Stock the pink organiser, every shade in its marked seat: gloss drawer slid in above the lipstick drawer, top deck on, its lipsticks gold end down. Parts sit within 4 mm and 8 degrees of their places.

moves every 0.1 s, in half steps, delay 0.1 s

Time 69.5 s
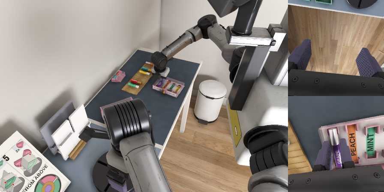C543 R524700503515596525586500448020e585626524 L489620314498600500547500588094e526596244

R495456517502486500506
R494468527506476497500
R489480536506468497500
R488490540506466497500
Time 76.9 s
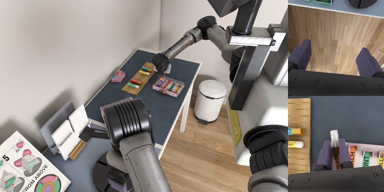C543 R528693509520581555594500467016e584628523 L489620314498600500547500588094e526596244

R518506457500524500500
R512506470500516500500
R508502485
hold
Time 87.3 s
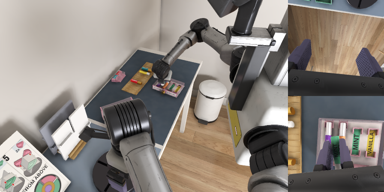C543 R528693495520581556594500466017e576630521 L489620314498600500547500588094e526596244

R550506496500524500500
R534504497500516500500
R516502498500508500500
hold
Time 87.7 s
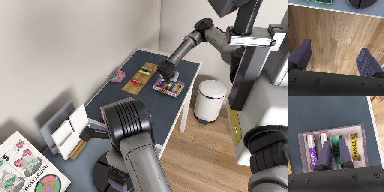C543 R539694494530581551586500449017e582630523 L489620314498600501547500588094e526596244

R500500500
hold
R500502500
R500508500
R500516500
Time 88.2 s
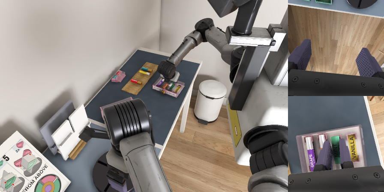C543 R540695494531581551585500448017e582630523 L489620314498600500547500588094e526596244

R500524500
R498528502
R500526500
R500520500
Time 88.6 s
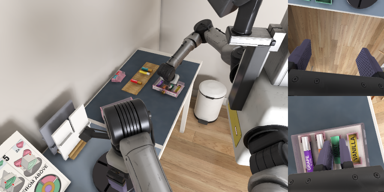C543 R540699494531581551586500448017e581632522 L489620314498600500547500588094e526596244

R500514500
R500510500
hold
hold
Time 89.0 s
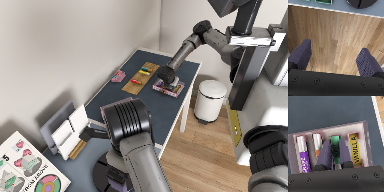C543 R540703494531581551586500448017e580633522 L489620314498600500547500588094e526596244

R500500500
hold
R500500500500500500510
R500500500500500500506
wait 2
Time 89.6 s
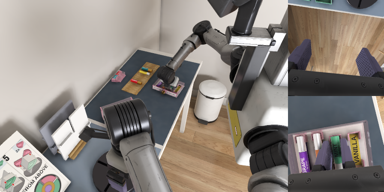C543 R540703494531581551586500448025e580633522 L489620314498600500547500588094e526596244

R500498500
R500492500
R500482500
R498466500
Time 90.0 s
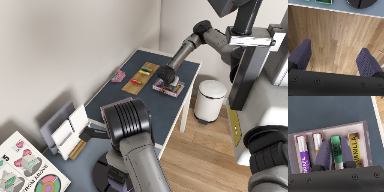C543 R540702494531581551586500448023e580633522 L489620314498600500547500588094e526596244

R496454503498496500500
R489452510498490500500
R482458517498484500504
R471472523496474503500
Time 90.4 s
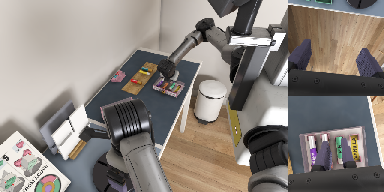C543 R538692495528581551588500453023e583630523 L489620314498600501547500588094e526596244

R465484526494468503500
R462494528492466503500
R460500530492464503500
R462500530492464501500
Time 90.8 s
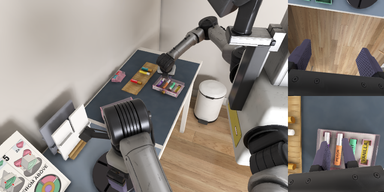C543 R530689501514584552597500475027e587628524 L489620314498600501547500588094e526596244

R462500528492464501500
R460500528494464501500
R462500528494464501500
R462500528492464501500e510488502
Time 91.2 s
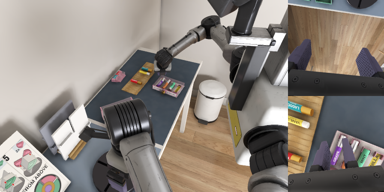C543 R522690507499587549600499502027e590627524 L489620314498600501547500588094e526596244

R464502528492464499500
R462500528492464499500
R464500528494464499500
R463500526494464499500
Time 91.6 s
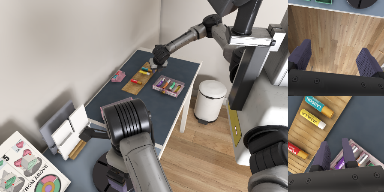C543 R513690514487590542596500529027e592625525 L489620314498600500547500588094e526596244

R463502526493464497500
R463502526493464497500
R465502526493464497500
R467504525493464497500
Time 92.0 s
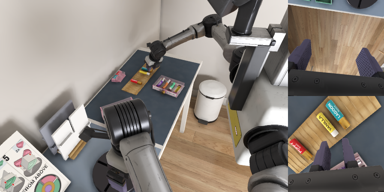C543 R505690519479592533584500554027e591625525 L489620314498600500547500588094e526596244

R467506523493464497500
R469506521495464495500
R473510520495464495500
R478514517495466495500
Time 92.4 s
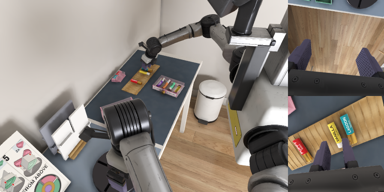C543 R498691524475594522566500575027e588625524 L489620314498600500547500588094e526596244

R482516513497468496500
R487514508497476496500
R493510505500484498500
R498506502500492500500
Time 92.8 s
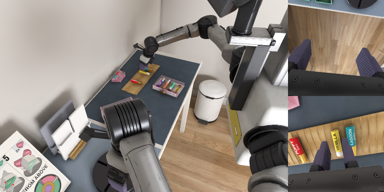C543 R495695527474596514549500587027e585626524 L489620314498600500547500588094e526596244

R500502500
hold
hold
R500510500
R502520498
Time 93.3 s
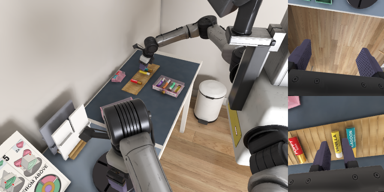C543 R495695527474596514547500588027e585626524 L489620314498600500547500588094e526596244

R502532498500500498500
R500538498
R500530500
R500518502e494498499
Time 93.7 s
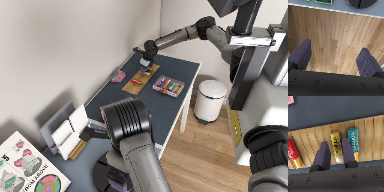C543 R495701527475596513547500588027e583628523 L489620314498600500547500588094e526596244

R500508500
hold
hold
R500500500500500500485
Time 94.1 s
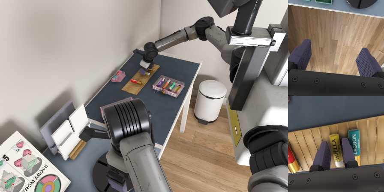C543 R495704527474596513547500588027e582628523 L489620314498600500547500588094e526596244

hold
R500502500
R500502500
hold
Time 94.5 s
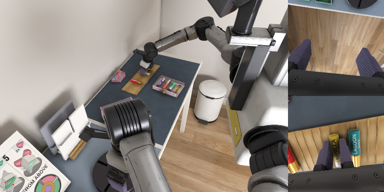C543 R495704527474596513547500588017e582628523 L489620314498600501547500588094e526596244

hold
R500500500500500500494
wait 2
R500492500
R502482500500502500500
R507468495500508500500
R513458490500514500500
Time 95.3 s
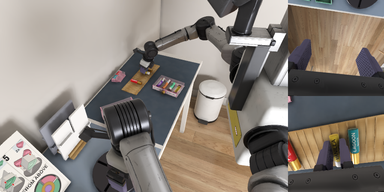C543 R495701527475596514548500588017e583628523 L489620314498600500547500588094e526596244

R522464486500524500500
R530474481500532500500
R533486477500534500500
R533494475500536500500
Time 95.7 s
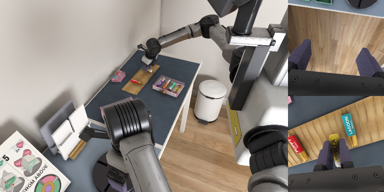C543 R500694523477596519565500576017e588626524 L489620314498600501547500588094e526596244

R533498477500536498500
R533498477500536498500
R533500477500536500500
R533500477500536500500
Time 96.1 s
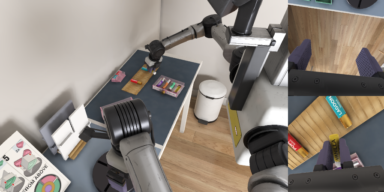C543 R508693518484596524583500556017e591626524 L489620314498600501547500588094e526596244

R535500476500536500500
R535500476500536500500
R535500474500536498500
R535500474500536498500
